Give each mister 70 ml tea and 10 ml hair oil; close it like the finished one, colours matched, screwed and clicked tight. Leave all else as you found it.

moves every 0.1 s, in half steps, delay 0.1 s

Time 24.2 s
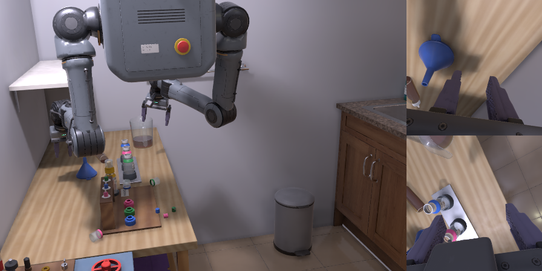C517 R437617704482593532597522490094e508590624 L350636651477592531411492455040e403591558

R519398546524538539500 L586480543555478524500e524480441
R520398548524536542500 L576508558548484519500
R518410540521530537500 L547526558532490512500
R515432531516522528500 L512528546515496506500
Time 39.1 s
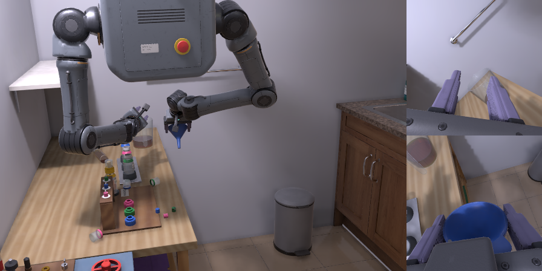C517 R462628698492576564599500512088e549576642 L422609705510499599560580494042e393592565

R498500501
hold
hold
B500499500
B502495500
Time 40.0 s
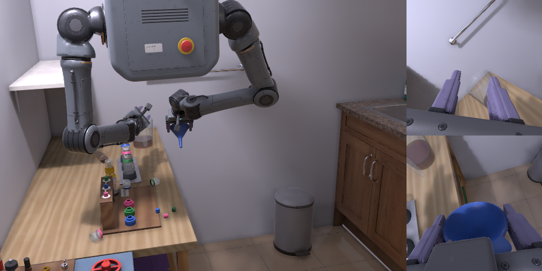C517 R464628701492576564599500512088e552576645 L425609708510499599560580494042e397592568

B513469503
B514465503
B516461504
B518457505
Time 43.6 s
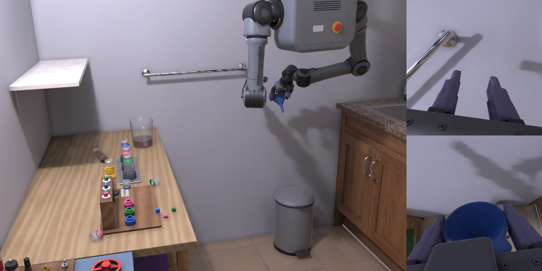C517 R597628833484576562597500525088e691576789 L557609835497499600560580502042e547592692

hold
hold
L483506482495492507497
L464510461491484517496
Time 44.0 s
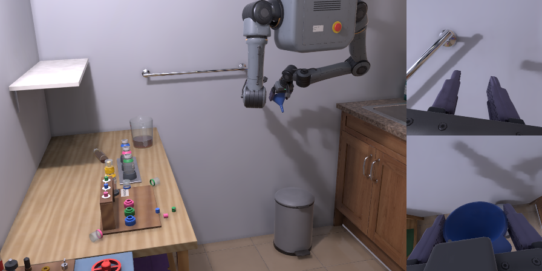C517 R597628833484576562597500525088e691576789 L557609835496500600559581502042e547592691

L446516437487476526500
L432520424484470532500
L424522419480468534496e509488442
L420520419476468534500e508488449
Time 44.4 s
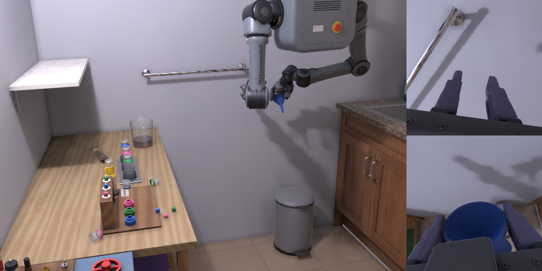C517 R597628833484576562597500525088e691576789 L544613820477508597541591502034e549589678

L414518422473468534496e510488457
L413516423471468535500e513488465
R500500500 L411516424469468534500e513490474
L411516424465468531500e511494480
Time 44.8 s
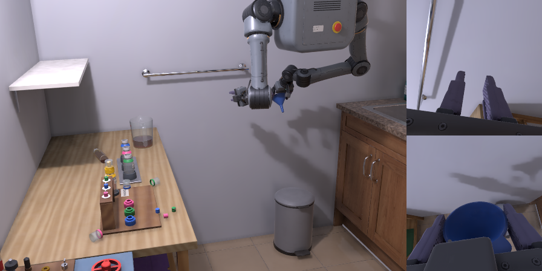C517 R597628833484576562597500525088e691576789 L527617805455517588519598491030e550587671

L409514425461470529500e509496488
L407514429460472527500e506498494
L406514431459472525500e504500502
L408514430458472524500e500502509
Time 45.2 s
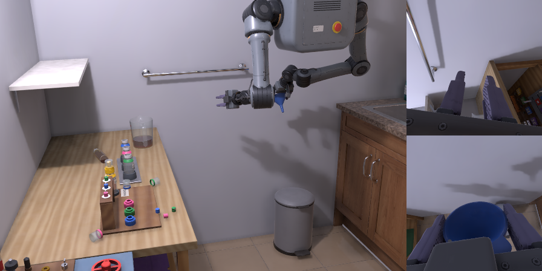C517 R597628833484576562597500525088e691576789 L507620789432526569502594466030e552586668

L408514430456474520500
L407514433455474518500
L405514434453474515500
L406514436452476513500
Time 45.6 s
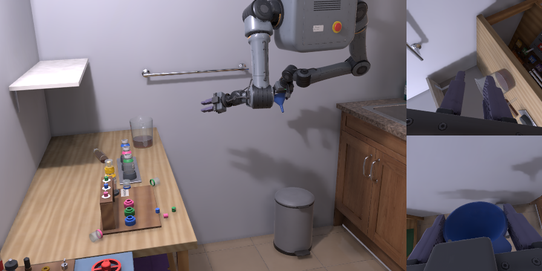C517 R597628833484576562597500525088e691576789 L484624771415533540497575433030e551587672

L405516439452476509500e474512540
L406520440451476507500e468514548
L405522446452478504500e472512555
L405528450453478502500e485512566
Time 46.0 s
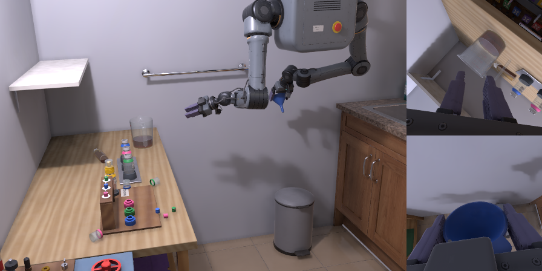C517 R597628833484576562597500525088e691576789 L463628758408536511507545411030e545590682

L407534454453478499500e479510576
L410536459457480497500
L412534462460482495500
L419532466467484494500
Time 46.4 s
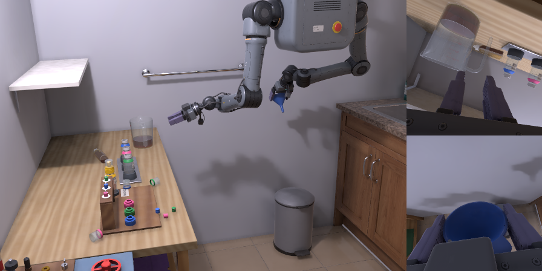C517 R597628833484576562597500525088e691576789 L442635748408536484522513403030e537591698

L438526475481490495500
L457518485495496498500
L477510492
hold
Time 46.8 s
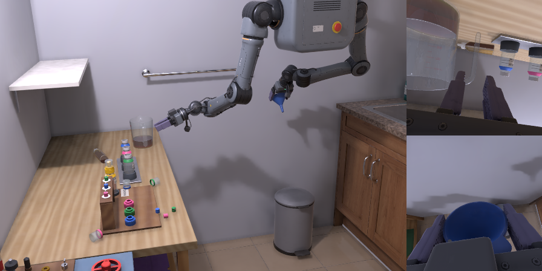C517 R597628833484576562597500525088e691576789 L430640743410536473528500404030e531590705

hold
hold
L491506500500494500500
L478512498500488500500
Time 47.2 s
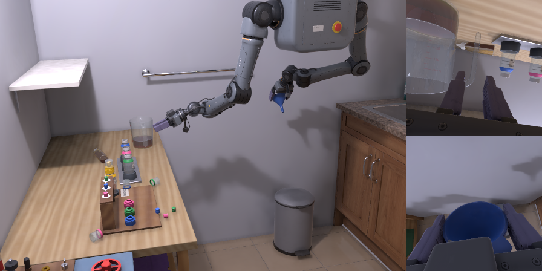C517 R597628833484576562597500525088e691576789 L430640743410536474528500404030e531590704

L469514497500490500500
L465516490
L462516485
L463516487
